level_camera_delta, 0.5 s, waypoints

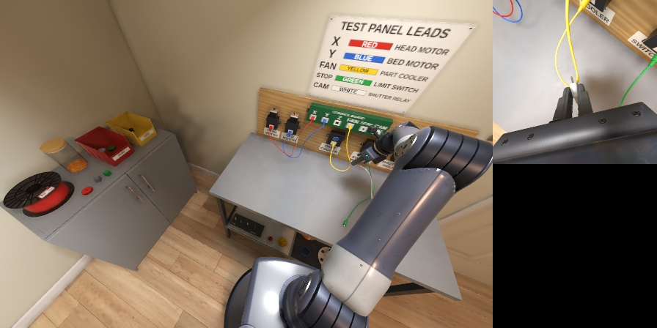R 505 565 508, -17 94 29, 87 1 49, 12. Base. Camera 1537, 0 75 66, 100 0 0

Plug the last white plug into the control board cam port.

R551425527513564495488
